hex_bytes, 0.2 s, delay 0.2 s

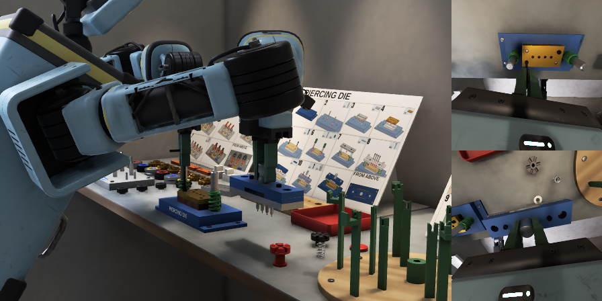R 73 241 1268, 1 100 0, 51 0 -86, 24. L -93 259 1529, 0 100 0, 31 0 -95, 4. Base. Camera 384, 0 15 99, 100 0 0

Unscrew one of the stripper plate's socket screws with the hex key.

800800800800800800FF37FC7FF8008008072EFFFF800800800
